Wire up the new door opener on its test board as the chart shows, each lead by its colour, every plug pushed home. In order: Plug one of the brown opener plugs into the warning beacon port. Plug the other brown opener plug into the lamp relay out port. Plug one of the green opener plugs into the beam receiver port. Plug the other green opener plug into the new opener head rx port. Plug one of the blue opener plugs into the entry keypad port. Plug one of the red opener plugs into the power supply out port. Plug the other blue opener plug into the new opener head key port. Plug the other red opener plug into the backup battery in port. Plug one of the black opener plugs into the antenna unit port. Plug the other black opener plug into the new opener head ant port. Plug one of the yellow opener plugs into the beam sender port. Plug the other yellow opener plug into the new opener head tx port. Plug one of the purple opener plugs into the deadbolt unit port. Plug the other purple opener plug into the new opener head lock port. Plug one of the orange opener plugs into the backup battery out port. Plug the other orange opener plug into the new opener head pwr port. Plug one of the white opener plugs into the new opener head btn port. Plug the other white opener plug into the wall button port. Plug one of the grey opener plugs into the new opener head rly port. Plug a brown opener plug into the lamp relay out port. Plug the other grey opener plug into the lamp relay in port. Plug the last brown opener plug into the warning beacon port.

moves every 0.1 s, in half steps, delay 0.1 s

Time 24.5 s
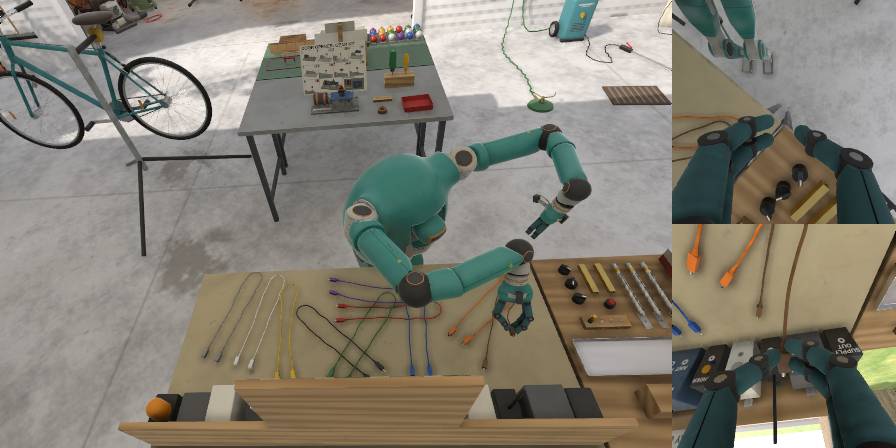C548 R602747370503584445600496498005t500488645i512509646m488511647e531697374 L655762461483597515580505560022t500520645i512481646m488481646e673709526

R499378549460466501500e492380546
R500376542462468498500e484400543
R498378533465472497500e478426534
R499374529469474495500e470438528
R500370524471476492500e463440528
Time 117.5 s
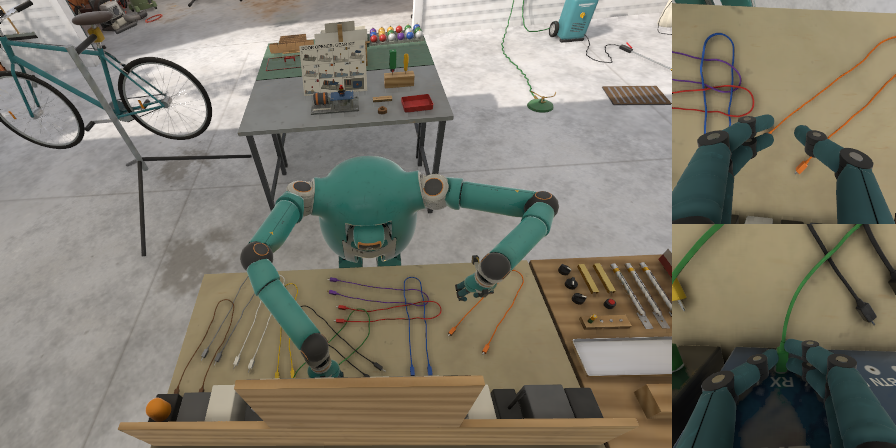C548 R467783338506599489599495511006t500486645i512509646m488509647e423702403 L582762399495597522600505500022t500520645i512481646m488481646e636709441

Rt500495500i500510500m500509500
Rt500494501i500510501m500510500
Rt500494501i500509501m500509500
Ri500504501m500504501
Rt500499500i500501500m500501500
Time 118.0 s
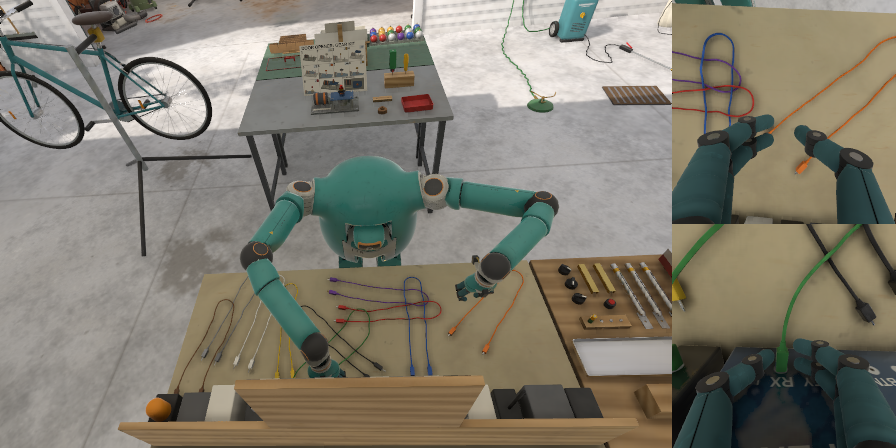C548 R468783338506599488599495511023t500479645i512519646m488519646e423702403 L583762399495597522600505500022t500520645i512481646m488481646e636709441

hold
Rm500499500
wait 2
R500480506
R500460518
R503452544
R509460572504502502500e468454526
R527464592512504502500e482452524
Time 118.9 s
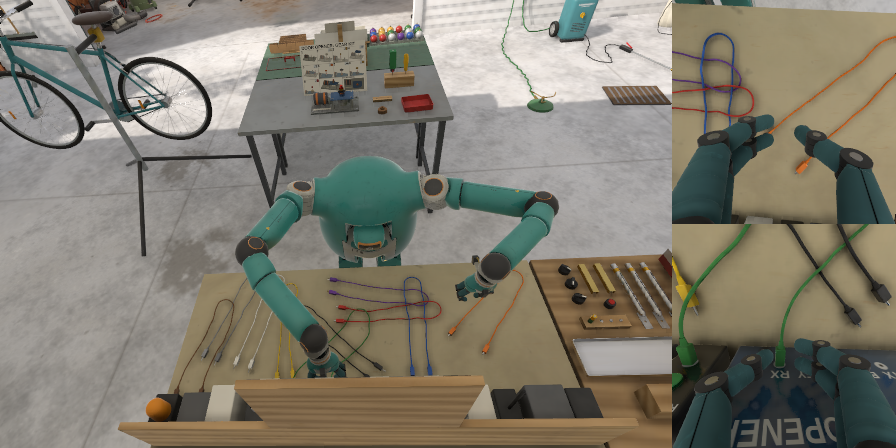C548 R468775345506599488599495511023t500479645i512519646m488519647e417694407 L583762399495597522600505500022t500520645i512481646m488481646e636709441

R545468601520506502500e502460514
R557470603526508502500e514472506
R563472599530510502500e524478500
R563472595530510502500e530480498
R557476591526508502500e526488496
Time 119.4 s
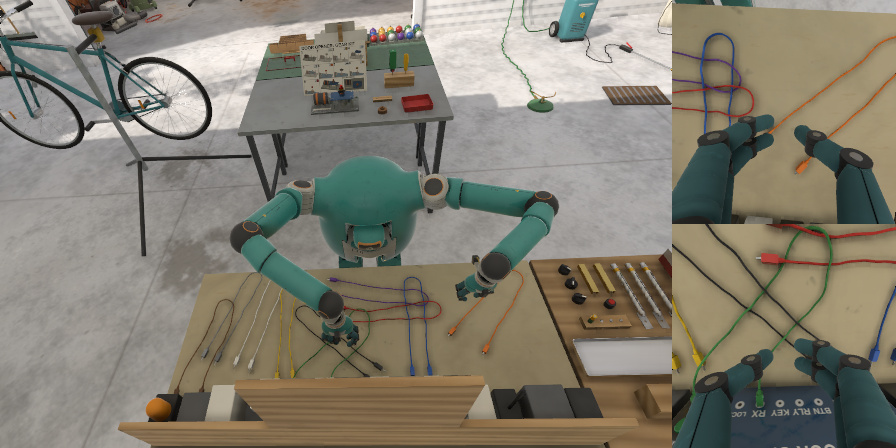C548 R482766373504600508600496503023t500479645i512519646m488519647e421686409 L583762399495597522600505500022t500520645i512481646m488481646e636709441

R545478569520506500500e520486500
R531490550516506500500
R516492526
R506500508504500498500
hold
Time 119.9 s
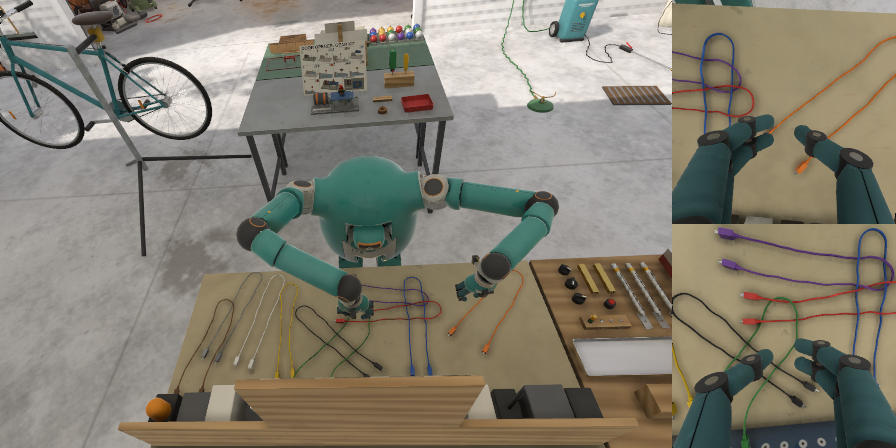C548 R491762388505598521600496497023t500479645i512519646m488519647e424684409 L583762399495597522600505500022t500520645i512481646m488481646e636709441

R500500498
hold
hold
B500500501
B500500510
B501500526
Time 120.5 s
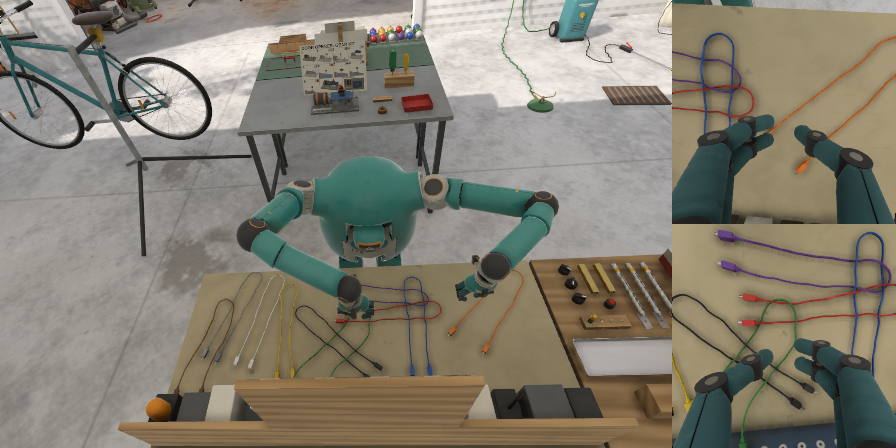C548 R491762387505597522600495498023t500479645i512519646m488519647e425684408 L583762399495597522600505501022t500520645i512481646m488481646e636709442

B501501542
B501501554
B501501561
B501501561
B501501554
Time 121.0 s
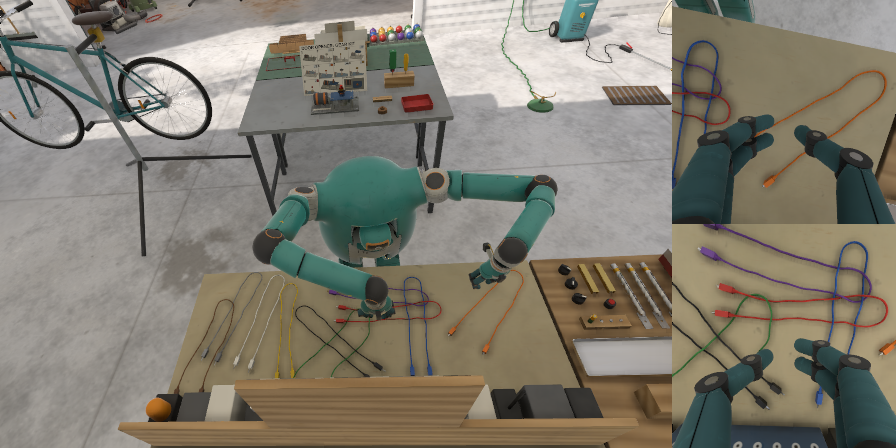C548 R512762386501597523599495517023t500479645i512519646m488519647e445684393 L599762415491597521598505519022t500520645i512481646m488481646e644709469

B501501543
B501501526
hold
hold
hold
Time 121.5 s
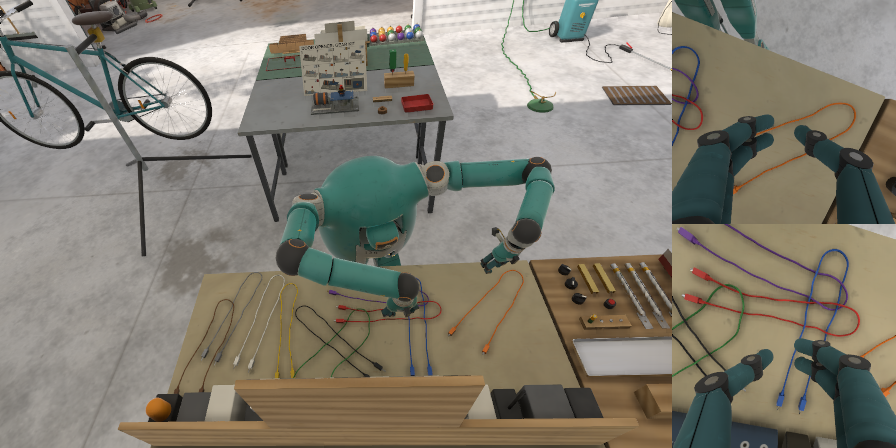C548 R524762387498597523596495527023t500479645i512519646m488519647e454684388 L608762425489597520595505530022t500520645i512481646m488481646e646709481

hold
hold
R506508479494506498500
R509520455487514496500
R513530433480520496500
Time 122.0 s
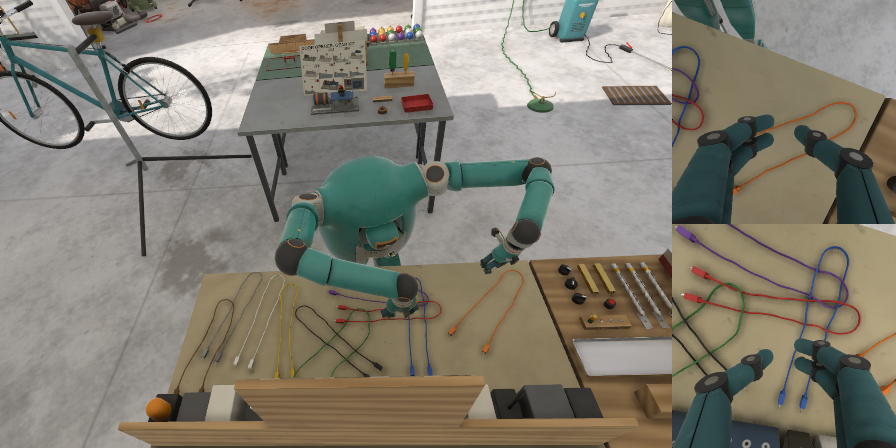C548 R524763384500598519597495524023t500479645i512519646m488519647e454685387 L608762425489597520595505530022t500520645i512481646m488481646e646709481

R521536414476526495500e524508497
R523538407472528496500
R522534411471526498500
R517526428477522500500
R513516448484516499500
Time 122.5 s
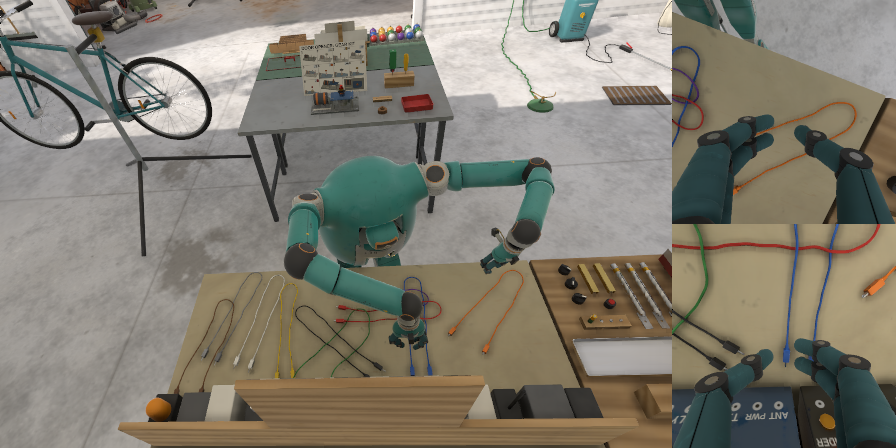C548 R530773360505600496600495502023t500479645i512519646m488519647e461689386 L608762425489597520595505530022t500520645i512481646m488481646e646709481

R508506473490508499500
hold
R500500500
hold
hold
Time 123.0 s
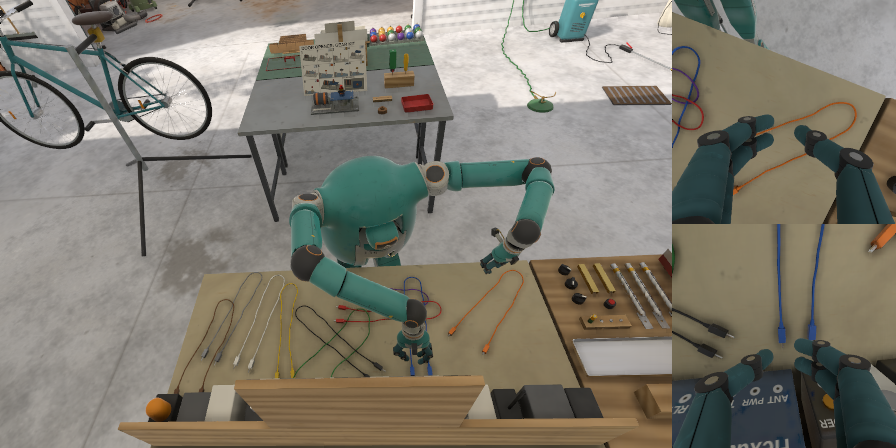C548 R531774355505599490600495497023t500479645i512519646m488519647e463689386 L608762425489597520595505530022t500520645i512481646m488481646e646709481

R501528498e507508498
R501556498e514522494
R501568498
R501564496499502498500
R501560498
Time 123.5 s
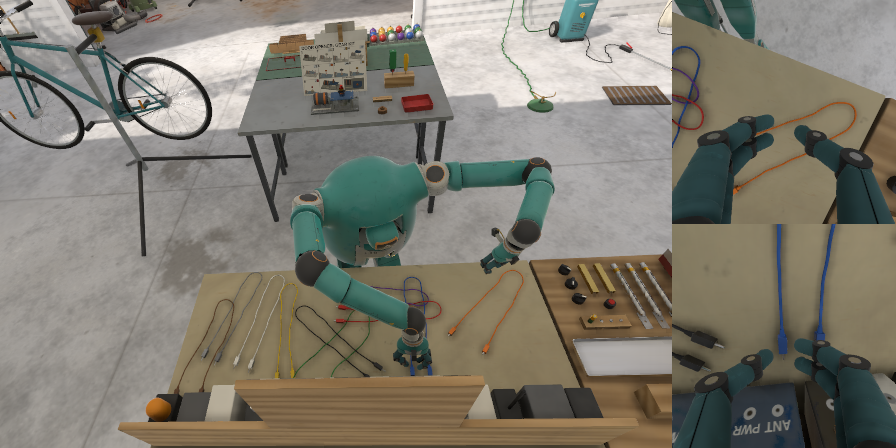C548 R531788354505599489600495496023t500479645i512519646m488519647e466696384 L608762425489597520595505530022t500520645i512481646m488481646e646709481

R501546498
R500524500
R499508502
R499506502t500504500i500495500m500495500
hold
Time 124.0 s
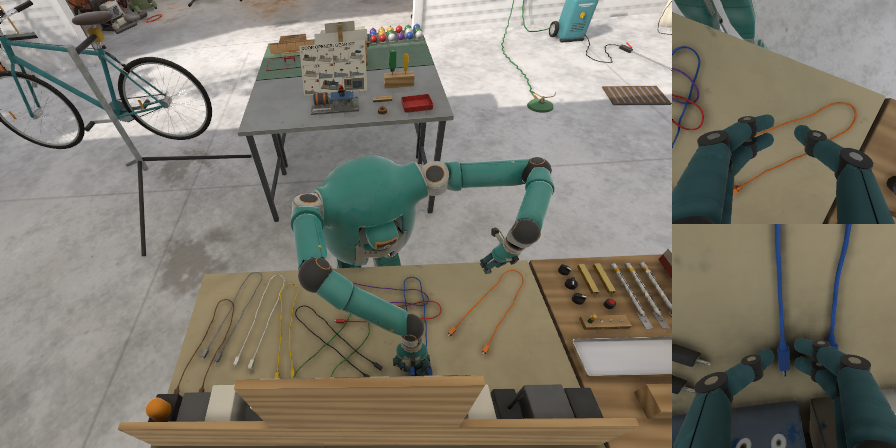C548 R531793354505599489600494496021t500481645i512518646m488518647e467699383 L607762425489597520595505530022t500520645i512481646m488481646e646709481

Rt500503501m500495500
Rt500504501i500495500m500495500
Ri500495500m500495500
Rt500505500i500495500m500495500
Rt500506500i500495500m500494500
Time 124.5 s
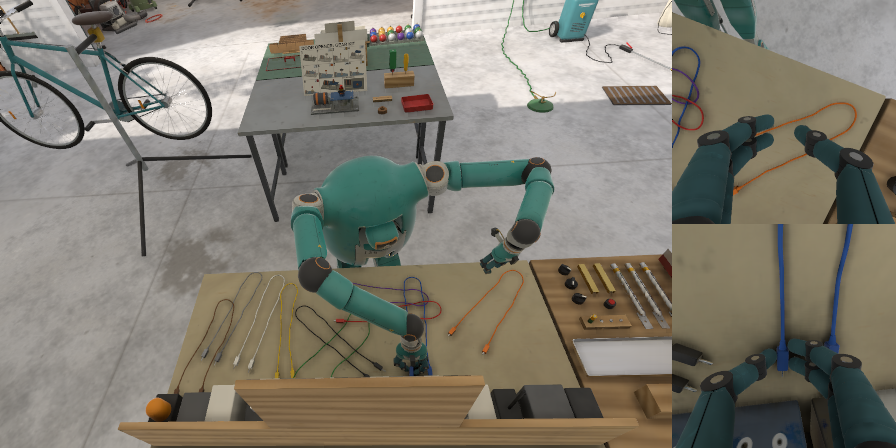C548 R531793354505599489600495496010t500484646i512511647m488511647e467699383 L607762425489597520595505530022t500520645i512481646m488481646e646709481

Rt500501500i500495500m500499500
Rt500502499i500499500m500498499
Rt500507497i500496498m500494497
Rt500513495i500493496m500491496
Rt500515494i500491496m500489496
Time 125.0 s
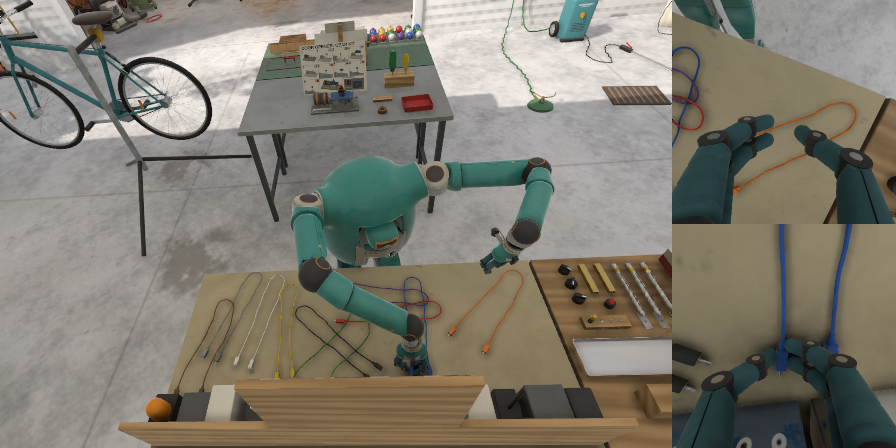C548 R531793354505599489600495496007t500485645i512509646m488510647e467699383 L607762425489597520595505530022t500520645i512481646m488481646e646709481

Ri500491496
hold
Rm500490495
hold
hold
R502482509500500500500t500519491i500487494m500485493
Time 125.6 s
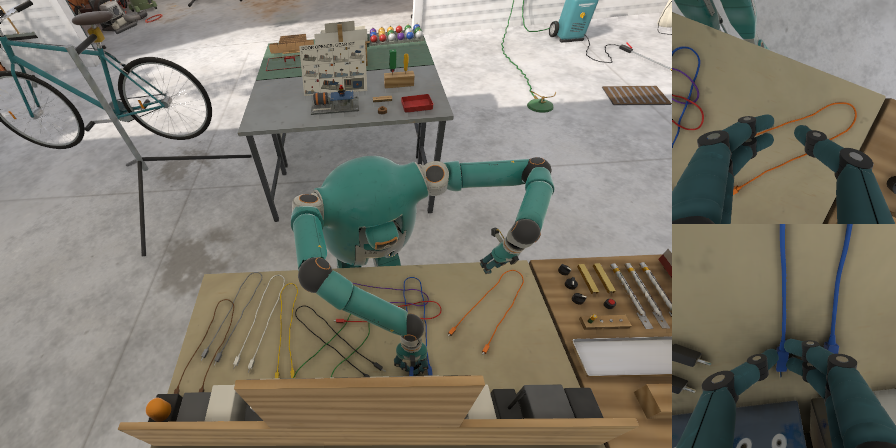C548 R531793354505599489600495496006t500486645i512509646m488509646e467699383 L607762425489597520595505530022t500520645i512481646m488481646e646709481

R501456517496500501500t500521490i500486493m500484493e495458511
R499430525490498499500i500485493e486434519
R496418534487496500500m500483492e484426525
R497404547477494501500
R496394557466492502500
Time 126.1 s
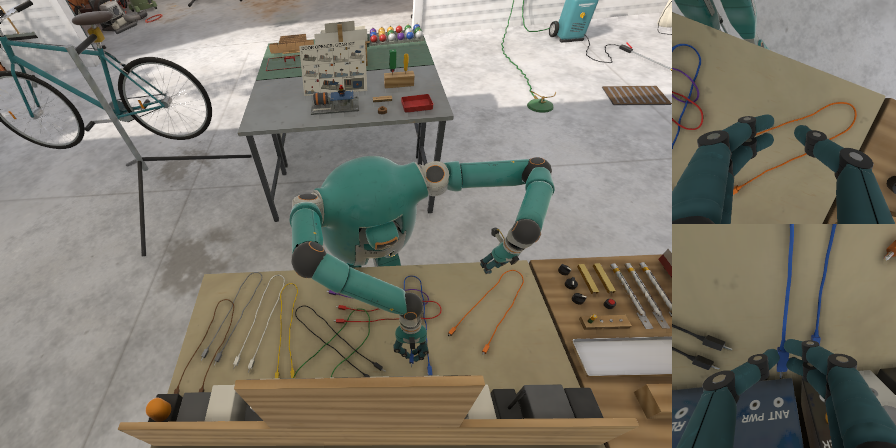C548 R531774362505597477600494500005t500487645i512508646m488510647e463681390 L607762425489597520595505530022t500520645i512481646m488481646e646709481

R495390567460490503500
R494388571456488502500e498396577
R493388567456488502500e493410575
R494386563458490500500e478446548
R494382555459492498500e467478520
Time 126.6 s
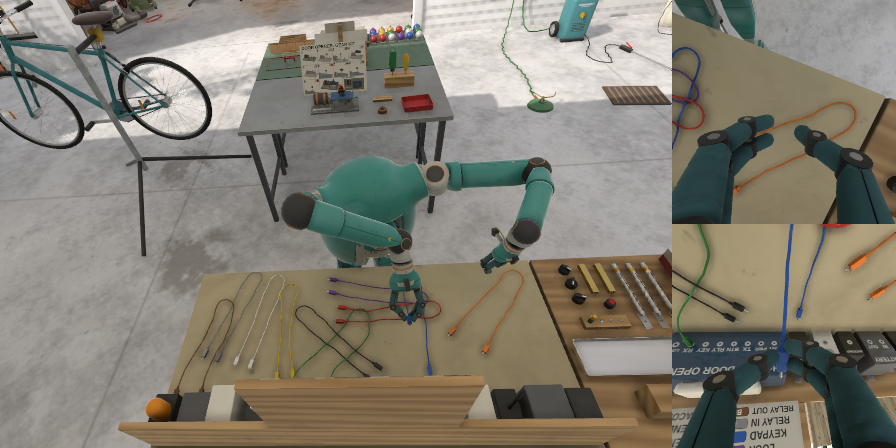C548 R529742379510580440599497512005t500487645i512508646m488510647e459657407 L608762425489597520595505530022t500520645i512481646m488481646e646709481

R495378546461492497500e467492507
R496376541466492496500e471502498
R496372534468492497500e475494507
R496374528471494498500e480490513
R499372525472494496500e481482522
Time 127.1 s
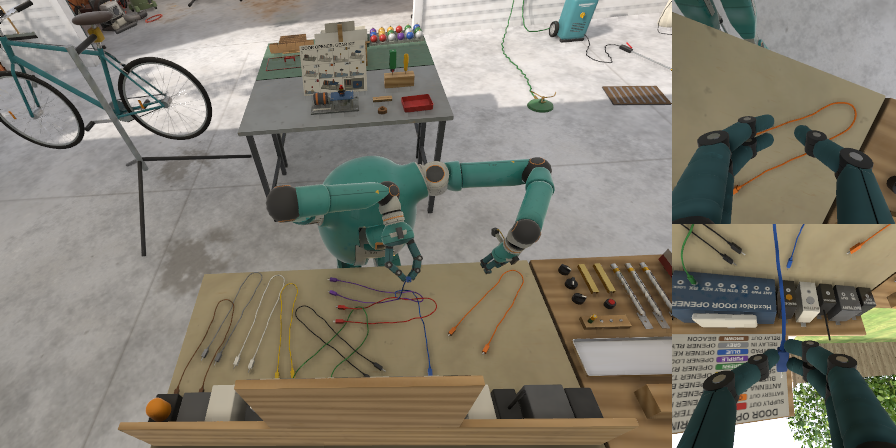C548 R528706390518556419598499521005t500487645i512508646m488510647e451655409 L608762425489597520595505530022t500520645i512481646m488481646e646709481

R498372522473494494500e477472537
R497370524472494496500e477470541
R497372524474494496500e485486523
R498370520474494495500
R500372515475496493500
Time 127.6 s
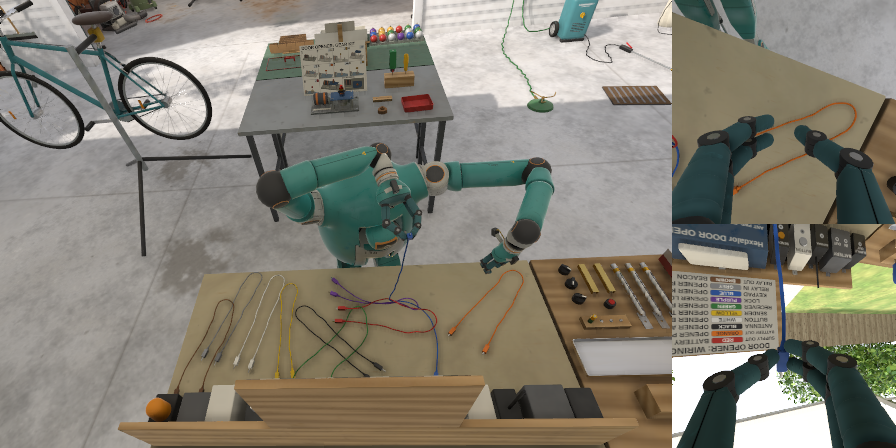C548 R528669396525533409596500527005t500487645i512508646m488510647e445649417 L608762425489597520595505530022t500520645i512481646m488481646e646709481

R500370515475496493500e495484524
R499368510479498494500e502490515
R499374504483500495500
R500392500485500495500
R499408502487500496500e515494506
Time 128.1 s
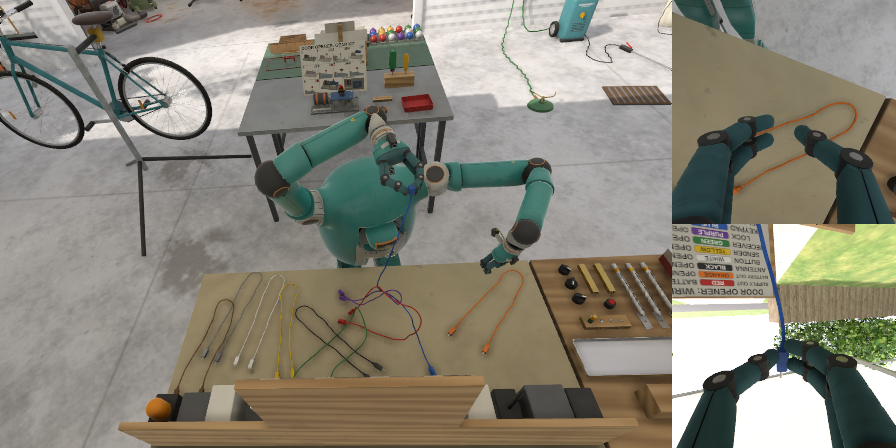C548 R528634398528515405596500528005t500487645i512508646m488510647e446646423 L608762425489597520595505530022t500520645i512481646m488481646e646709481

R500422500488500497500e516496503
R501430498488500497500
R499428502488500497500
R499430502490500497500e522496504
R502430501490500497500e524496503
